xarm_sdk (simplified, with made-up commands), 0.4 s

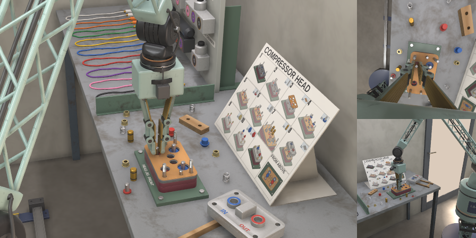R 153 -703 80, 0 0 -100, -65 -76 0, 11. Base. Camera -591 392 930, 45 -74 -50, -84 -54 3
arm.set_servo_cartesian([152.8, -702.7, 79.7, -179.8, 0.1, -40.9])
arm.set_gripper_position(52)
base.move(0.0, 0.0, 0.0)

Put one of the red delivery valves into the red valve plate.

arm.set_servo_cartesian([152.8, -702.8, 79.5, -179.9, 0.0, -40.9])
arm.set_gripper_position(124)
base.move(-0.1, 0.0, 0.0)
